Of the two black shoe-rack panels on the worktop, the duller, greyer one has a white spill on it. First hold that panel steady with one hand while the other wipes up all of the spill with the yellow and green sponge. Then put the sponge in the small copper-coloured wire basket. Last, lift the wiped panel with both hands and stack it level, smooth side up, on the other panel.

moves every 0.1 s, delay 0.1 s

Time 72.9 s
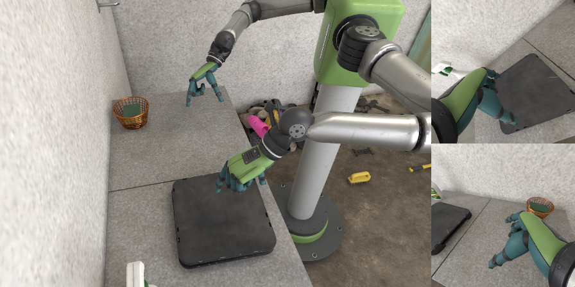C544 R487653463514580441403499475072t516488623i515605623m506544574r490540566l478539559e533619578 L513648368500600500598500521072t515512623i515394623m506456574r491460567l479461560e622596361

hold
hold
hold
hold
hold
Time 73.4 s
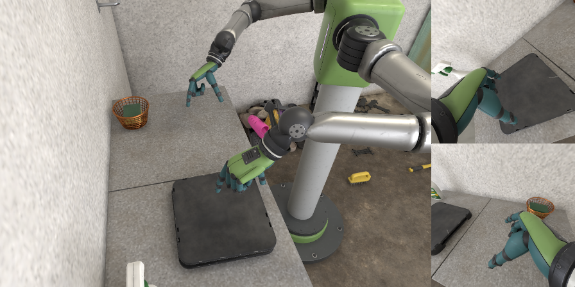C544 R487653463514580441403499475072t516488623i515605623m506544574r490540566l478539559e533619578 L513648368500600500598500521072t515512623i515394623m506456574r491460567l479461560e622596361

hold
hold
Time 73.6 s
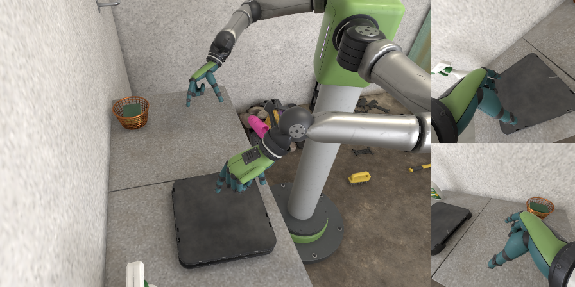C544 R487653463514580441403499475072t516488623i515605623m506544574r490540566l478539559e533619578 L513648368500600500598500521072t515512623i515394623m506456574r491460567l479461560e622596361

hold
hold
hold
hold
hold
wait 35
done
